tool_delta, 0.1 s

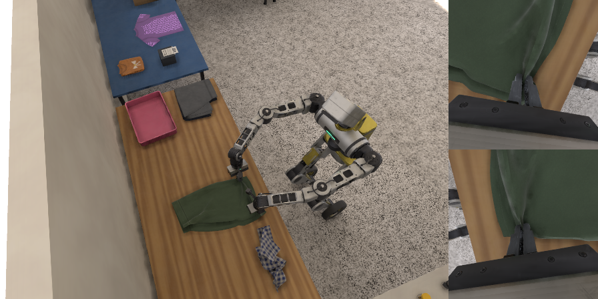R 5 1579 766, 11 97 -23, -90 0 -44, 4. L 84 1578 589, -11 97 23, 90 0 44, 7. Base. Camera 2393, -5 85 52, 100 5 0

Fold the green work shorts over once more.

R503498484500500500499 L504502484500500500499 B500500500
